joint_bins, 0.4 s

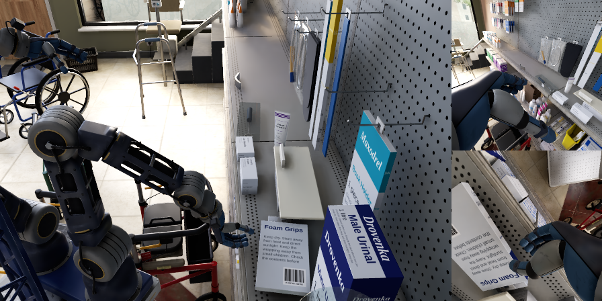R joints 83 -12 22 139 13 19 169, 385 -470 62, 46 -82 -34, -17 29 -94, 27, tips 13 19 104, 18 59 105, 3 59 105, -10 60 102. L joints 7 -32 -7 93 38 73 23, 435 62 443, 21 -77 -61, -97 -25 -2, 81, tips 13 10 103, 18 -89 104, 3 -89 105, -11 -90 102. Torso joints 731. Camera -261 -724 837, 73 36 -58, 43 -90 -1

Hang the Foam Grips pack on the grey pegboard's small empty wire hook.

193 144 194 122 126 114 140 88 128 128 128 128 128 128 128 128 128 128 128 128 128 128 128 128 128 128 128 255 128 128 128 128 128 128 128 128 128 128 128 128 128
